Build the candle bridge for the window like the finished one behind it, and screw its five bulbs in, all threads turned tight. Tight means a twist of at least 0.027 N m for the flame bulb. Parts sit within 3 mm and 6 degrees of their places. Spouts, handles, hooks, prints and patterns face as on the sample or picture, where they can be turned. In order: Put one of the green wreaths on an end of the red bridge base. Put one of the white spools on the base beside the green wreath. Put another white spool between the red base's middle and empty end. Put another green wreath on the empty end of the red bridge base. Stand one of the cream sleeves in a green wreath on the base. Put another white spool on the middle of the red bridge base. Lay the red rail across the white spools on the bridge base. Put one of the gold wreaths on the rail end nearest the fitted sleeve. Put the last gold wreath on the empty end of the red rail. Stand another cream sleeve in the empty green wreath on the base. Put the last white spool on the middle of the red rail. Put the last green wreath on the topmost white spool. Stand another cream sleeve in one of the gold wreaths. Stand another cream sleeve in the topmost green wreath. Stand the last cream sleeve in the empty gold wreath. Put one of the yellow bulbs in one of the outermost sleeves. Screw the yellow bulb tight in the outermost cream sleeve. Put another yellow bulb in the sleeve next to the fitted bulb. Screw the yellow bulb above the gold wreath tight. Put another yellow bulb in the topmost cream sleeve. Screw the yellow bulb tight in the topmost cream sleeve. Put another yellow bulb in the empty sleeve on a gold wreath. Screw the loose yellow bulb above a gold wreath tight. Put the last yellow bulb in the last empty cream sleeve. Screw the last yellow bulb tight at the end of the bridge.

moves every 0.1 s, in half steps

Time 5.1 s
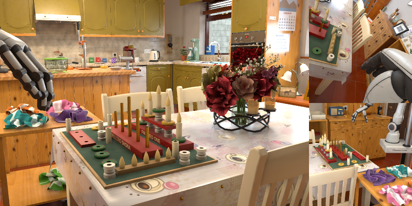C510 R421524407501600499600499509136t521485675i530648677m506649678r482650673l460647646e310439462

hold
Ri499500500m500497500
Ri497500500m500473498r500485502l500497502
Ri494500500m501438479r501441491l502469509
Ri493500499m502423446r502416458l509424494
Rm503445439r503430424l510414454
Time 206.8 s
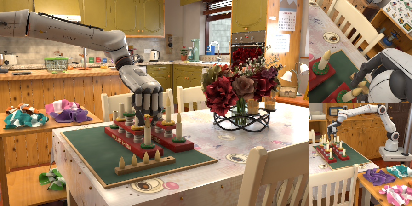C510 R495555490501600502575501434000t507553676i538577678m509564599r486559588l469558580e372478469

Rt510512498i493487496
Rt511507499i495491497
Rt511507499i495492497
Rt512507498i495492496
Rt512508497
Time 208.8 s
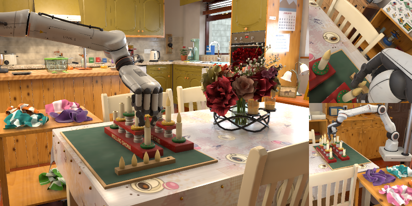C510 R495555490501600502575501434000t507553676i538577678m509564599r486559588l469558580e372479469

Rt512507499i495491497
hold
Rt512507499i496492497
Rt512508498i495491496
Rt512509497i494491496
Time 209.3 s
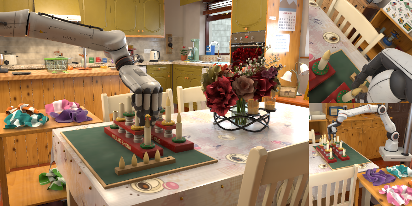C510 R495555490501600502575500434000t512552677i533577679m509564599r486559588l469558580e372479469

Rt513510496i494490495
Rt513511496i495489495
Rt513513496i496488495
Ri498488496
Rt509498500i498502500
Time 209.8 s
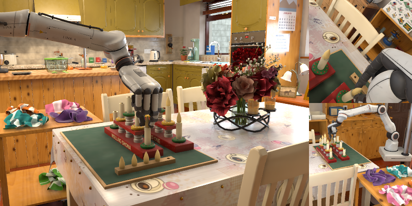C510 R495555489501600501575500434001t516550676i523580678m509564599r486559588l469558580e371478469

Rt508495500i499504500
Rt507494500i499506500
R500498500t500497500i502504500
Rt491500500i508501500
Rt486504500i513496500
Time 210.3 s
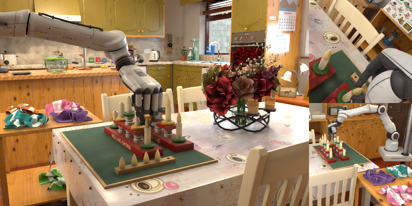C510 R495555490501600501575501434010t520544676i526586678m509564599r486559588l469558580e372479469

R497498497t486508500i513493500
Rt492508500i507492500
Rt501510499i499490498
Rt508512499i494487497
Rt511512498i494487496
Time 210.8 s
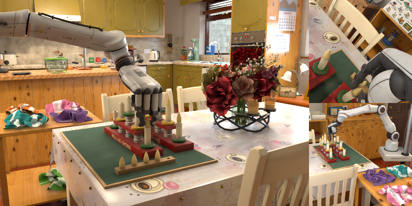C510 R495555490501600502575501434000t509554676i537575678m509564599r486559588l469558580e372479469

Rt511507499i495491497
hold
Rt512507498i495492496
Rt514508498i495492496
Rt515508497i494491495
Rt516508497i494490495
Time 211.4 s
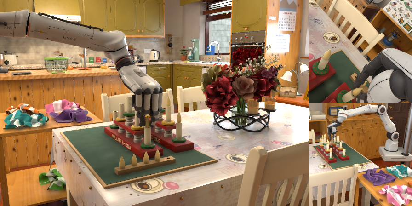C510 R495555490501600501575500434000t510554676i530578679m509564599r486559588l469558580e372478469

Rt515509497
Rt515510497i498488496
hold
Rt505504499i500493498
Rt500493501i499505500
